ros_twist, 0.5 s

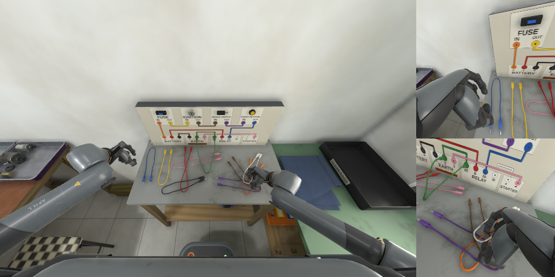R 429 -213 26, -9 35 -93, 99 -6 -12, 10, tips 17 28 107, 26 65 109, 6 44 75, -13 40 67. L 472 331 169, 12 -36 -92, -82 -56 11, 11, tips 17 -27 107, 26 -65 109, 6 -44 75, -13 -40 67. Base. Head 0 49. Camera 128 0 699, 66 0 -75, 0 -100 0

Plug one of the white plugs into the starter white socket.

right_twist: {linear: {x: 0.047, y: -0.013, z: 0.080}, angular: {x: 0.02, y: -0.09, z: -0.66}}
right_gripper: {position: 0.010}
right_thumb: {thumb_x: 0.000, thumb_y: 0.000, thumb_z: 0.000}
right_index: {index_x: 0.000, index_y: 0.000, index_z: 0.000}
right_middle: {middle_x: 0.000, middle_y: 0.000, middle_z: 0.000}
right_ring: {ring_x: 0.000, ring_y: 0.000, ring_z: 0.000}
left_twist: {linear: {x: 0.000, y: 0.000, z: 0.000}, angular: {x: 0.00, y: 0.00, z: 0.00}}
left_gripper: {position: 0.011}
left_thumb: {thumb_x: 0.000, thumb_y: 0.000, thumb_z: 0.000}
left_index: {index_x: 0.000, index_y: 0.000, index_z: 0.000}
left_middle: {middle_x: 0.000, middle_y: 0.000, middle_z: 0.000}
left_ring: {ring_x: 0.000, ring_y: 0.000, ring_z: 0.000}
cmd_vel: {linear: {x: 0.000, y: 0.000}, angular: {z: 0.000}}
head: {pan: 0.00, tilt: 0.00}
